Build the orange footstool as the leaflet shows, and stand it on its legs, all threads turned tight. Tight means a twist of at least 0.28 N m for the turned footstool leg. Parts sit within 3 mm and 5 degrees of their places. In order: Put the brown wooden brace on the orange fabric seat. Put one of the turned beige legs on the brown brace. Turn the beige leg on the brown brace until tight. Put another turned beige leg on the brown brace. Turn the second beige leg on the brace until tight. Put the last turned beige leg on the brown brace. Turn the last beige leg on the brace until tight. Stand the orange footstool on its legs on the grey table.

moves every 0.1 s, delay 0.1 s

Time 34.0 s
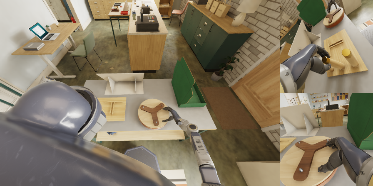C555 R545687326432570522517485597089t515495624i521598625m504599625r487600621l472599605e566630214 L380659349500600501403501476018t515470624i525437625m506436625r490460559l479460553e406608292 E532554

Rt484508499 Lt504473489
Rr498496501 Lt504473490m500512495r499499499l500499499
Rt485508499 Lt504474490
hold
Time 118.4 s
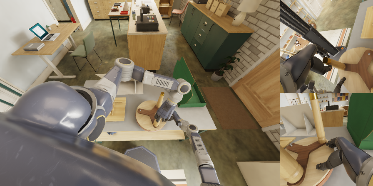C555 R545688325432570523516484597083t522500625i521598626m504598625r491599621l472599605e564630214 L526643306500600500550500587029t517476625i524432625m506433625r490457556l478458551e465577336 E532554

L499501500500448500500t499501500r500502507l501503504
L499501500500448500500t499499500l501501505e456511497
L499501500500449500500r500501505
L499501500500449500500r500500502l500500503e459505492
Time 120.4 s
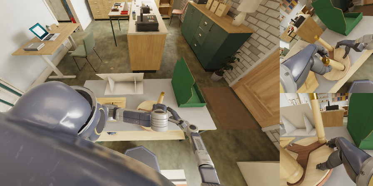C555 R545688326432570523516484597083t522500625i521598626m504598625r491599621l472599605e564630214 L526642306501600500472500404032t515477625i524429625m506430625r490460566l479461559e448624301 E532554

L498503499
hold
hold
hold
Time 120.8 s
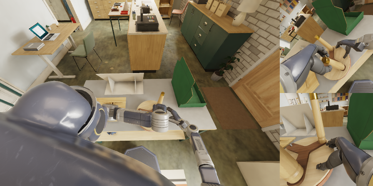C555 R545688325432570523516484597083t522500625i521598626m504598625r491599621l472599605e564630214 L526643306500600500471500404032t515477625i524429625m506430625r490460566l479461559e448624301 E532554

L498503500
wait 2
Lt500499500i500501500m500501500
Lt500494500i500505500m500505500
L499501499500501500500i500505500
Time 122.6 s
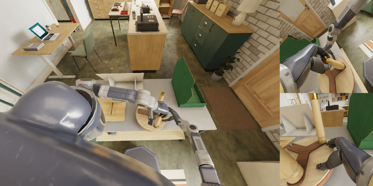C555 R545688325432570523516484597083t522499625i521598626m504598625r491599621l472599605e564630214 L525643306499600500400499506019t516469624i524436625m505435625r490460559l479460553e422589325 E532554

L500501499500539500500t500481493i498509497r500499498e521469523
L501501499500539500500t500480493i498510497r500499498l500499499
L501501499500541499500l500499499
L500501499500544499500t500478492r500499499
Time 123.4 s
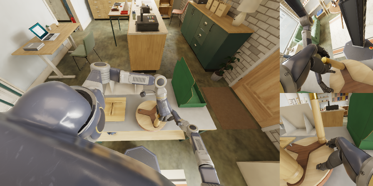C555 R545688325432570523516484597084t522499625i521598626m504598625r491599621l472599605e564630214 L525643306501600500485500599019t516470624i524436625m506435625r490458556l478458551e448580336 E532554

L500501497500551500500e562492501
L500500497500551501500
L499500497501551501500e557489493
L499500497501551500500
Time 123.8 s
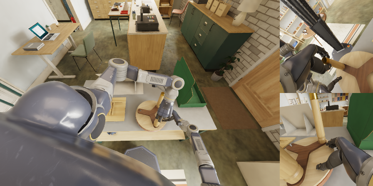C555 R545688325432570523516484597084t522499625i521598626m504598625r491599621l472599605e564630213 L526643306501600500559500581019t517470624i524436625m506435625r490458556l478458551e469575335 E532554

L499501497501550500500e547489488
L499500497501536501500
L498500497501515501500
Lt498478492r499499500
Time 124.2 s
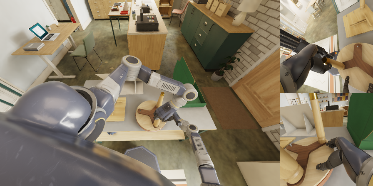C555 R544688325432570523516484597084t522499625i521598626m504598625r491599621l472599605e563630213 L525643306500600500591500542019t518470624i524436625m506436625r490458556l478458551e480572333 E532554

L498500498500501500500
hold
hold
L498500499500500500500t497479493i498509497
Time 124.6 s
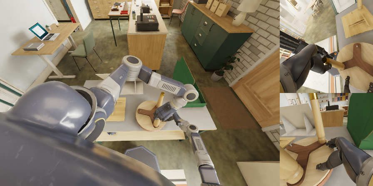C555 R545688325432570523516484597084t522499625i521598626m504598625r491599621l472599605e564630213 L526643306500600500591500541019t518470624i524436625m506436625r489457556l478458551e481572333 E532554

hold
hold
hold
hold
L498500498501498500500t498489497i499504499m500505498
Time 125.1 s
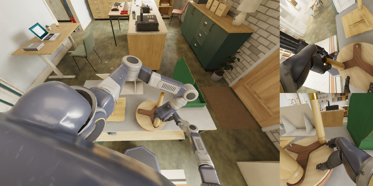C555 R545688325432570523516484597084t522499625i521598626m504598625r491599621l472599605e564630213 L526643306500600499591500541019t517470624i524436625m506436625r489457556l478458551e481572333 E532554

L498500497501493500500t501500500i500500501m500501500
L498501497501475500500t500501500i500498500m500498500
L499501498501457500500t500502500i500497500m500497500e477511505
L498502500500450500500t500502499i500496499m500495500
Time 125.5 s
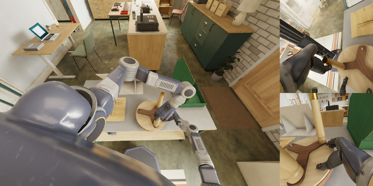C555 R544688325432570523516484597083t522500625i521598626m504598625r491599621l472599605e564630214 L526643306500600500570500571025t516474625i524434625m507434625r489457556l478458551e473575335 E532554

L498501500500449500500t500503500i500496500m500496500r500501502l500501501e462513505
L498502500500448500500t499503500r500500504l501503503
L498501500500448500500r500501504l501502505e456510500
L498501500500448500500i500499500r500502506l501501503
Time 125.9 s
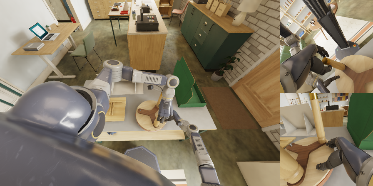C555 R545688325432570523516484597083t522499625i521598626m504598625r491599621l472599605e564630214 L526643306500600500499500600032t516477625i524430625m507430625r490458560l478461554e452580336 E532554

L499501500501449500500t499500500l500500502e457508493
L499502500501449500500r500501504l500500502
L499502500500450499500e465501491
L499502499500453499500r500500502l501500502
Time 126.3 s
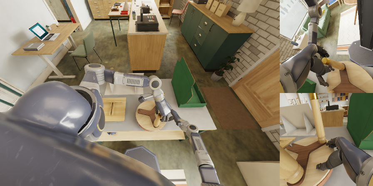C555 R545688325432570523516484597083t522499625i521598626m504598625r491599621l472599605e564630214 L526643306500600500428500570032t515477625i524430625m507430625r490460565l478461557e431581332 E532554

L499501499501457500500l501500502e483505492
L499501498500460500500e488519488
L499502498500461500500l500500502e493529485
L499502498500461501500l500500501
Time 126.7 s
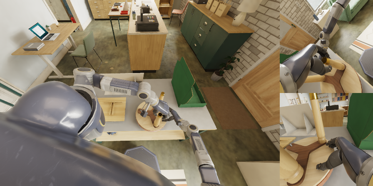C555 R545688325432570523516484597083t522499625i521598626m504598625r491599621l472599605e564630214 L526643306500600500401500514032t515477625i524430625m507430625r490460566l479461559e422587326 E532554

L500502498500458501500
L500502499500454500500
L499502499501451500500
L499503499501449501500
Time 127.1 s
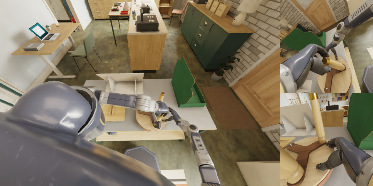C555 R545688325432570523516484597083t522499625i521598626m504598625r491599621l472599605e564630214 L526642306502600499415501447032t515477625i524430625m507430625r490460566l478461559e427609313 E532554

L499503499500449502500e555541473
L498504498500449502500
L498504497500464502500
L497505496500486502500
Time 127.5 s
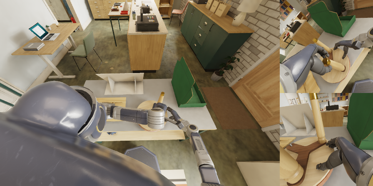C555 R545688325432570523516484597083t522500625i521598626m504598625r491599621l472599605e564630214 L526642306502600499469500405032t515477625i524430625m507430625r490460566l478461559e447624300 E532554

hold
L497502500501500501500
hold
L499502499t500497500i500501500m500502500
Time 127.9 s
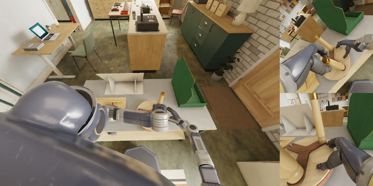C555 R545688325432570523516484597083t522500625i521598626m504598625r491599621l472599605e564630214 L526643306501600500472500404032t515477625i524430625m507430625r490460566l478461559e448624300 E532554

Lt500494500i500504500m500505500
L498503499500501500500i500504500
L498503499500502500500t500495500i500505500m500505500
L498502499500502500500t500500499i500505500m499500500
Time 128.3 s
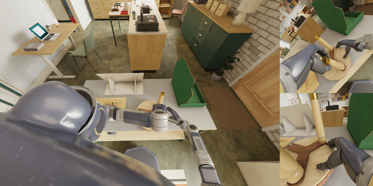C555 R545688325432570523516484597083t522500625i521598626m504598625r491599621l472599605e564630214 L526643306501600500470500405023t515472625i524434625m507434626r490460566l478461559e448624300 E532554

L499502499500505500500t500498499i500501500m500502499
L499503499500509501500t501483495i499506498m500508497r500500498l500500499e494493511
L499502500500522501500t502473491i498510496m500513495r500500497l501500497
L499502500500539500500t502474491i498511496e462474528
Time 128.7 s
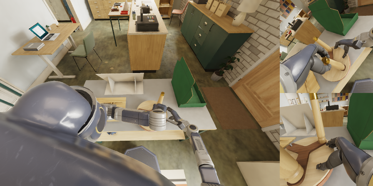C555 R545688325432570523516484597083t522500625i521598626m504598625r491599621l472599605e564630214 L526643306500600500453500412020t516471624i524436625m506435625r490460564l478461558e442621303 E532554

L498502500500548499500t502473490i498511497m499513495r500500497l501499497
L498502500500551500500t502470488i498511496m499514494r500500497
L499502499500550500500t502468487i498513496m499515494l501499498e471448536
L499503499500547499500t501471488r500500497l500500498
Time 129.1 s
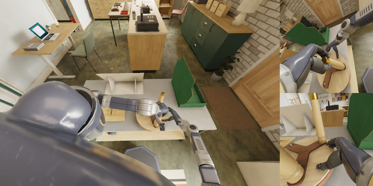C555 R545688325432570523516484597083t522500625i521598626m504598625r491599621l472599605e565630214 L526643306499600500405499468019t517469624i523436625m505435625r490460561l479460555e425603317 E532554

L499503499499544499500t500472489i499513496m501514494l500500498
L499502499499540500500t500474490i498512496r500499497l500500498
L500502499500538500500t499476491i498511496m501513494l500499498
L500502499500538500500t499477492i498510497m500513495r500499498e524480518
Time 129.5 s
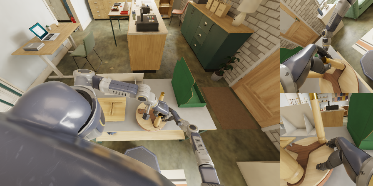C555 R545688325432570523516484597084t522499625i521598626m504598625r491599621l472599605e564630214 L525643306499600500405499530019t516469624i524436625m506435625r490459558l478460552e424581329 E532554

L501502499500539499500t499478492r500499498l500499499
L501502499500541499500r500499499l500499499
L501502499500545500500m500512495r500499499
L501502498500550500500e553504511
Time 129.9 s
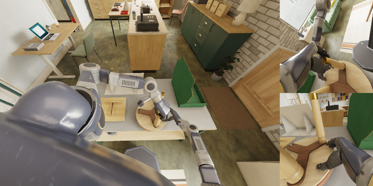C555 R545688325432570523516484597083t522499625i521598626m504598625r491599621l472599605e565630214 L526643307500600501440499580019t516469624i524436625m506435625r490458556l478458551e435581333 E532554

L501502498499552500500
L501501498500551501500e562496507
L500501497500551501500
L500501497500552500500e562490499
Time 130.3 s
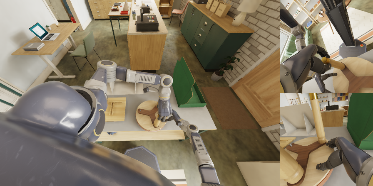C555 R545688325432570523516484597084t522499625i521598626m504598625r491599621l472599605e564630214 L525643307501600500514499599019t516470624i524436625m506435625r490458556l478458551e456579336 E532554

L500501497500552500500t498477492r500499500
L500501497500551501500e555490491
L499501497500551501500
L499501497500545501500e541491488
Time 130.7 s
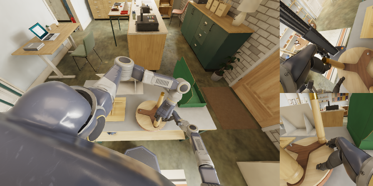C555 R545688325432570523516484597084t522499625i521598626m504598625r491599621l472599605e564630214 L525643307501600500579499561019t516470624i524437625m506435625r490457556l478458551e476573334 E532554

L499501497500526501500
hold
L499501497500502500500
Lt498478492i499508497
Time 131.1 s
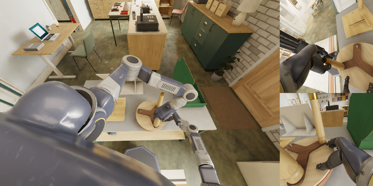C555 R545688325432570523516484597084t522499625i521598626m504598625r491599621l472599605e564630214 L526644306501600500591500542019t516470624i524437625m506435625r490457556l478458551e481572333 E532554

L498500499500500500500
hold
hold
hold
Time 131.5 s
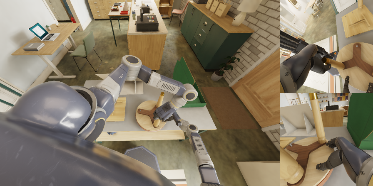C555 R544688325432570523516484597084t522499625i521598626m504598625r491599621l472599605e564630214 L525644307501600500591499542019t515470624i524437624m506435625r490457556l478458551e480572333 E532554

L498500499500500500500
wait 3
L498501498500499500500t498481493i498507498m500510496
L499501497500494501500t499492498i499503499m500504499
L499501497500476501500t500501500i500499500m500499500
L499501497500458500500t500501500i500498500m500498500e478511505
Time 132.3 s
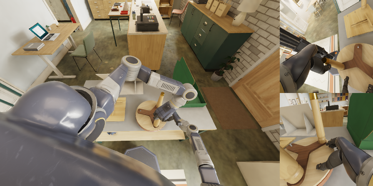C555 R544688325432570523516484597084t522499625i521598626m504598625r491599621l472599605e564630214 L525644306500600500582500557022t514472624i524436625m507434625r490457556l478458551e477574334 E532554

L499502498500450499500t501502500i500497500m500497500
L498501499500449499500t501502500i500496500m500496500e463513505
L498501500500448500500t501502500
L499501500500448500500i500499500e457510500
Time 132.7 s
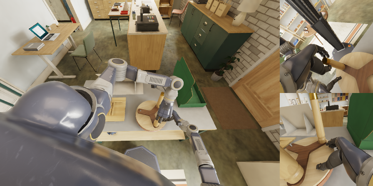C555 R545688325432570523516484597084t522499625i521598626m504598625r491599621l472599605e564630214 L526644306500600500519500598029t515475624i524432625m507431625r490457556l478458551e458578336 E532554

L499501500500448499500t500502500
L499501500500449499500t500501500r500501502l500501501e457509493
L499502500500449500500i500499500l500500503
L499501500500449500500i500498501r500502506l500501503e467500492
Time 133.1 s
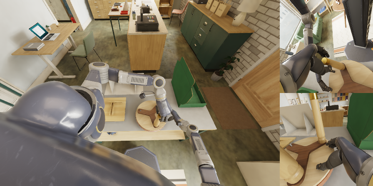C555 R545688325432570523516484597084t522499625i521598626m504598625r491599621l472599605e564630214 L526644306500600500443500582030t515476624i524432625m507430625r490458558l478459552e436581333 E532554

L499501499500454500500r500501504l501502506
L499501499500459500500m500499500e484501494
L500502498500461500500i499500500r500500502l500500503e486527484
L500502498500460500500l500500502e490546475
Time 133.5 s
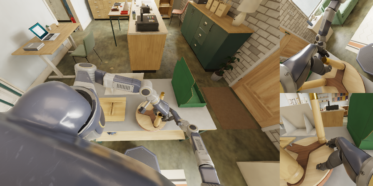C555 R545688325432570523516484597084t522499625i521598626m504598625r491599621l472599605e564630214 L526644306500600500405500530032t515476624i524430626m507429625r490459562l478461558e424584328 E532554

L499502498500460500500r500500502
L499502498500457501500r500500502
L499502499501453501500r500500502
L499503499501451501500
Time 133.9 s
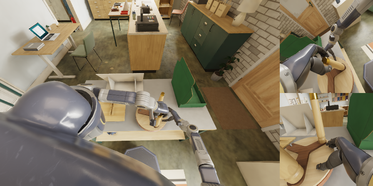C555 R545688325432570523516484597084t522499625i521598626m504598625r491599621l472599605e564630214 L526643306501600499407501464032t515476624i523430625m507429625r490459565l478461559e424606314 E532554

L499503498500449501500r500501501
L499503498500450501500
L498504498501452502500e555531473
L497505498500463503500e544518483
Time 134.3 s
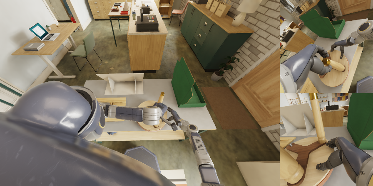C555 R545688325432570523516484597083t522500625i521598626m504598625r491599621l472599605e564630214 L526643307502600500457501410032t515476624i523430625m507429625r490460566l478461559e443623300 E532554

L497505497500483502500e523507494
hold
hold
L497502499500500501500
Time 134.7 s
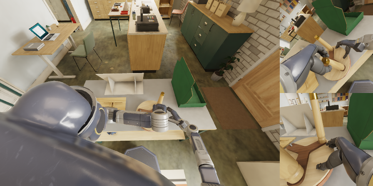C555 R545688325432570523516484597083t522500625i521598626m504598625r491599621l472599605e564630214 L526643306501600500471500404032t515476624i523430625m507429625r490460566l478461559e448625297 E532554

hold
hold
Lt500495500i500505500m500505500
L498503499500501500500
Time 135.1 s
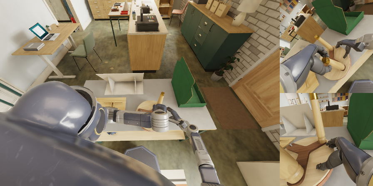C555 R545688325432570523516484597083t522500625i521598626m504598625r491599621l472599605e564630214 L526643306500600500472500404030t515476624i523431625m507430625r490460566l478461559e448625297 E532554

L498503500500502500500t500495500i500505500m500505500
L498502500500503500500t500496500i500505500m500502500
L498502499501506500500t500493498i500503499m499503499
L498502499501512500500t502479493i499509497m499509496r500499498l501500498
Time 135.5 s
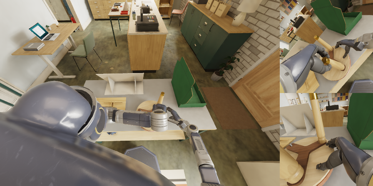C555 R545688325432570523516484597083t522500625i521598626m504598625r491599621l472599605e564630214 L526644306501600500466500406022t515472625i524435626m506434625r490460566l478461559e446625298 E532554

L499502500500528500500t503468486i498515494m499515493r500500497e475484521
L499502500500543500500t503469487l501500497
L498502500500549500500i498515495m500515494r500500497
L498502500500550500500r500500497l500500498e464453538
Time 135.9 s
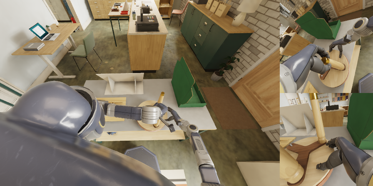C555 R545688326432570523516484597083t522500625i521598626m504598625r491600621l472599605e565630214 L526644306500600500421500439018t517470624i524437625m506435624r491460562l479461556e431615308 E532554

L499502500500550500500t501471488i497514495r500500497l500500498
L499502499500549500500t500474490i497513496m500513495r500500497l500499498
L499502499499545499500t500475490i497512496l500499498
L500502500499542499500t500477491i498512496m500512495r499499497l500499498e513455532
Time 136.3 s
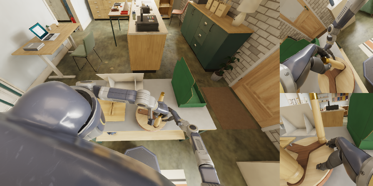C555 R545688325432570523516484597083t522500625i521598626m504598625r491599621l472599605e564630214 L525644306499600500400499508019t516469624i524437625m506435625r491460559l479460554e422591324 E532554

L500502500500541500500t500478492m500512496l500499498
L501502500500541500500i498511496
L501501500500543499500t499478492r500499499l500499499
L501501499500546499500i498511497m500511496r500498499
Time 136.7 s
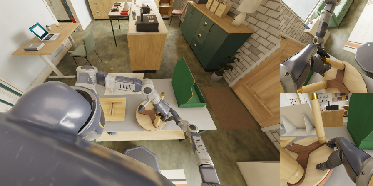C555 R545688325432570523516484597083t522500625i521598626m504598625r491599621l472599605e564630214 L525644306500600500425500566019t516470624i523436625m506435625r490459557l478459552e430582331 E532554

L501502499500549500500
L501501499500551500500e559497512
L501501498500552500500
L501501497500552500500e564491505
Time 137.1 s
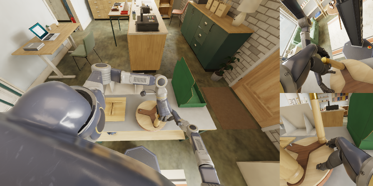C555 R545688325432570523516484597084t522499625i521598626m504598625r491599621l472599605e564630214 L525644306501600500491500600019t516470624i523437625m506435625r490458556l478458551e449582335 E532554

L501501497500551501500
L501501497500551501500t498479492m500510496e560489496
L500501497500552500500
L500501497500552500500e552490489
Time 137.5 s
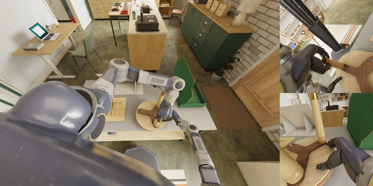C555 R545688325432570523516484597084t522499625i521598626m504598625r491599621l472599605e564630214 L525644306501600500563500577019t516471624i523437625m506435625r490458556l478458551e470576335 E532554

L500501497500548501500
L500501496500530501500
hold
L499501497500502500500
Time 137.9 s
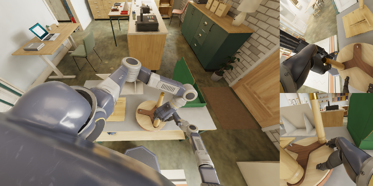C555 R544688325432570523516484597084t522499625i521598626m504598625r491599621l472599605e564630214 L525644307500600500591500542019t516471624i523437625m506435625r490458556l478458551e480574333 E532554

hold
L498500499500500500500
hold
hold
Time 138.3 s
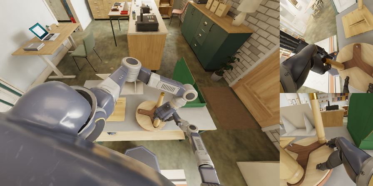C555 R544688325432570523516484597084t522499625i521598626m504598625r491599621l472599605e564630214 L525644307500600500591500542019t515471624i523438625m506435625r490458556l478458551e480574333 E532554

hold
L498500499
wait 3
Lt499479493i499508497m500509497
L499501497500499500500t499490498i499504499m500504499
L500501496500494500500t500501500i500499500m500500499
L500501496500476499500t500501500i500498500m500498500
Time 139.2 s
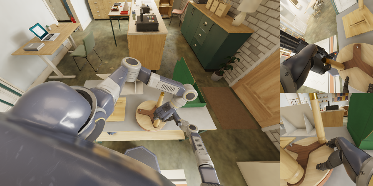C555 R545688325432570523516484597084t522499625i521598626m504598625r491599621l472599605e564630214 L525644306500600500589500546021t515472624i524437625m506435625r490458556l478458551e479574333 E532554

L500501497500458499500t500502500i500497500m500497500e477511505
L499501499500450500500t500503500i500497500m500496501
L498501500500449500500t500503500i500495500m500497500r500501502l500501502e463513504
L498502500500449500500t500503500m500498500r500501504l501502503
